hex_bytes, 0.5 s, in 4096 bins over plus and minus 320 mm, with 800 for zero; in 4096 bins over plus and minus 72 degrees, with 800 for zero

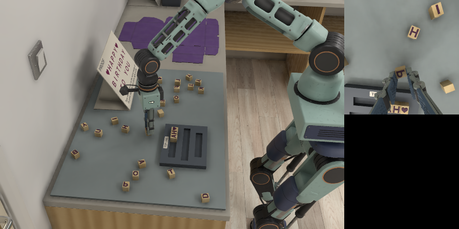R -76 936 1012, 0 100 0, -28 0 96, 23. Base. Camera 1793, 1 65 76, 100 -1 0

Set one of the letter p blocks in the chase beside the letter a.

79F7897547FA806B46E59800800800
